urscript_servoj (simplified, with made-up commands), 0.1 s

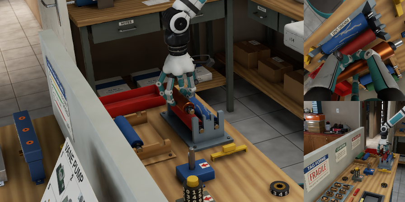R joints 0 34 99 0 47 0, 611 1 128, -1 0 -100, 100 0 -1, 53, tips 0 -11 142, 13 -11 143, 24 39 146, -24 39 146, -13 -11 143. Torso joints 751. Base. Camera 1151 1349 844, -28 -85 -45, -93 35 -8
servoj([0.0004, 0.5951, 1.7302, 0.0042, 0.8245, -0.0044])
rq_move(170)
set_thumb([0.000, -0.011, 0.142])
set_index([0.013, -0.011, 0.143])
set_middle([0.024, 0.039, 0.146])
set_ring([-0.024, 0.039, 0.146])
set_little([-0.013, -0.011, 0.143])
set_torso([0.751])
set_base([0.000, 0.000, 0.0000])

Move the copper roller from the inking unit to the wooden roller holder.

servoj([0.0003, 0.7151, 1.5323, 0.0037, 0.8959, -0.0036])
rq_move(193)
set_thumb([0.000, -0.005, 0.138])
set_index([0.005, 0.003, 0.137])
set_middle([0.017, 0.015, 0.138])
set_ring([-0.017, 0.015, 0.139])
set_little([-0.006, 0.005, 0.137])
